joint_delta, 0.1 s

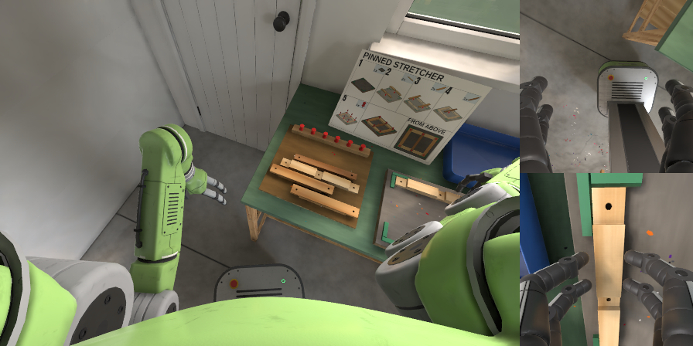R joints 63 35 36 18 145 110 -73, 341 -710 58, 0 0 -100, -90 43 0, 38, tips 18 -26 146, 18 28 146, -18 28 146, -18 -26 146. L joints -7 -57 92 82 111 159 -152, 352 163 146, 0 0 -100, 0 -100 0, 126, tips 18 74 147, 18 -74 147, -18 -74 147, -18 74 147. Torso joints 676. Base. Camera 97 -6 745, 48 -2 -88, -5 -100 0

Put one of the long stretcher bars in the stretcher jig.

R482409612525464569485502t500499500i500501500m500500500r500499500 L501500500500501500499500 B500500500
